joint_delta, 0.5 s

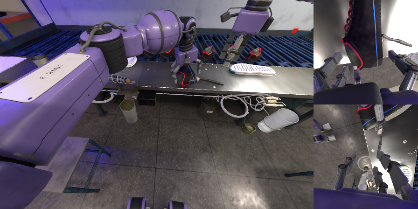R joints 147 74 -109 76 -65 87 -36, 688 -276 194, 0 0 -100, 90 -44 0, 61. L joints 123 27 -76 49 -82 77 -121, 745 -128 54, 4 -24 -97, 20 -95 24, 128. Torso joints 303. Camera 213 6 423, 64 5 -77, 8 -100 0

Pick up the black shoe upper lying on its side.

L485483495483491480494501
